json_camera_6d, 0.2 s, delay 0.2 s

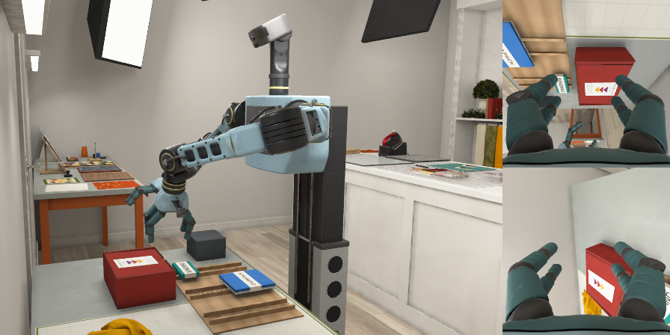R -365 144 1554, -69 68 -25, 57 73 38, 79, tips 18 -48 131, 19 48 131, -19 48 131, -19 -47 131. L -222 174 1259, -18 89 42, -90 2 -43, 80, tips 19 48 131, 19 -48 131, -19 -48 131, -19 48 131. Base. Camera 552, 1 -99 -14
{"right": {"position": [-0.365, 0.144, 1.554], "rotation": [-0.435, -0.120, 0.893, 0.574, 0.727, 0.377], "gripper": 0.079, "thumb": [0.018, -0.048, 0.131], "index": [0.019, 0.048, 0.131], "middle": [-0.019, 0.048, 0.131], "ring": [-0.019, -0.047, 0.131]}, "left": {"position": [-0.222, 0.174, 1.259], "rotation": [0.390, 0.461, -0.798, -0.903, 0.021, -0.429], "gripper": 0.080, "thumb": [0.019, 0.048, 0.131], "index": [0.019, -0.048, 0.131], "middle": [-0.019, -0.048, 0.131], "ring": [-0.019, 0.048, 0.131]}, "base": [0.000, 0.000, 0.000]}

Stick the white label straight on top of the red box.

{"done": true}
